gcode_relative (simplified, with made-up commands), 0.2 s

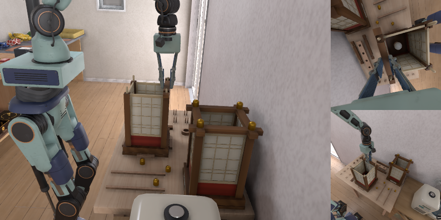R 477 -39 281, 4 0 -100, -100 3 -4, 21. Base. Camera 473 -1001 601, 0 91 -41, 100 2 4

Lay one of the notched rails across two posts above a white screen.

G91 G1 X-0.2 Y0.2 Z-0.5 A-0.4 B0.3 C0.0 S32.2
